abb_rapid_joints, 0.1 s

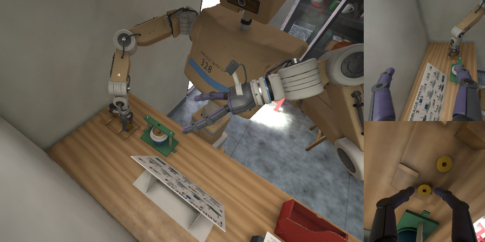R joints 79 25 -125 70 -49 3 -78, 417 -292 33, 0 0 -100, -79 -61 0, 42, tips 0 -29 146, 0 29 147. L joints 104 45 -48 124 -82 6 -158, 407 129 559, 54 -61 -58, -83 -49 -26, 126, tips 0 75 146, 0 -74 147. Torso joints 673. Base. Camera 648 287 902, -46 -37 -81, -71 69 9
T_ROB_R: MoveAbsJ [79.0,24.8,-124.9,69.8,-49.4,3.0,-78.1], vmax, fine, tool0;
T_ROB_R: g_MoveTo 42.1;
T_ROB_R: Set_thumb [0.0,-29.3,146.1];
T_ROB_R: Set_index [0.0,29.4,147.0];
T_ROB_L: MoveAbsJ [104.3,44.7,-47.5,124.3,-82.5,5.9,-158.4], vmax, fine, tool0;
T_ROB_L: g_MoveTo 126.1;
T_ROB_L: Set_thumb [0.0,74.6,146.0];
T_ROB_L: Set_index [0.0,-74.1,146.5];
Set_torso [672.8];
Set_base [0.0,0.0,0.0];

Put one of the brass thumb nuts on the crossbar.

T_ROB_R: MoveAbsJ [78.2,24.5,-125.0,69.1,-48.8,2.7,-78.3], vmax, fine, tool0;
T_ROB_R: g_MoveTo 42.3;
T_ROB_R: Set_index [0.0,29.3,147.0];
Set_base [0.1,-0.1,0.0];
